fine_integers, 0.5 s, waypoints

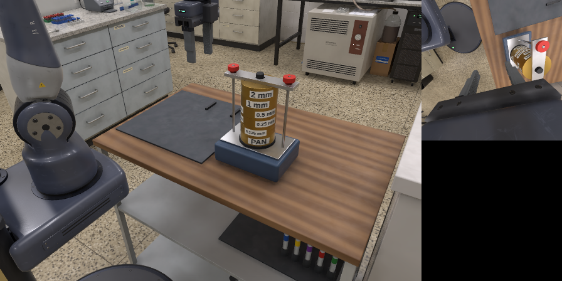R 380 -179 380, 0 1 -100, 100 5 0, 60. Base. Camera -217 -654 628, 66 51 -55, 58 -81 -4
38013,-17926,37958,-21599,-22698,-87,6011,0,0,0

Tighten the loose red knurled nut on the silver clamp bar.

done
